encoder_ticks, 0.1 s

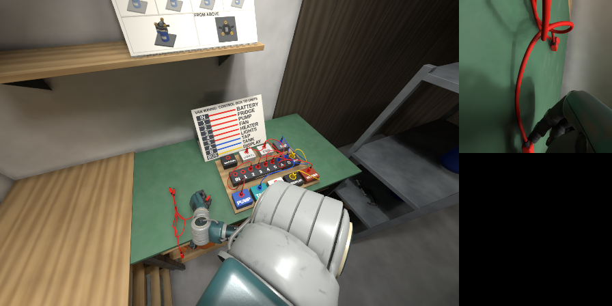R joints -17 21 -25 111 -49 -71 21, 376 -256 813, 6 -76 -64, 100 7 1, 7, tips 15 31 124, 15 61 126, 7 43 74, -10 41 66, -21 39 60. Torso joints 803. Base. Head -54 49. Camera 97 -66 1521, 39 -53 -76, -80 -59 0
1851,2281,1765,3306,1492,1237,2283,7,15,31,124,15,61,126,7,43,74,-10,41,66,-21,39,60,803,0,0,2048,1439,2606

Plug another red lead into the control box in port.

1852,2282,1765,3304,1492,1238,2284,0,15,35,125,16,56,126,7,44,74,-10,41,66,-22,40,59,803,0,0,2048,1439,2606
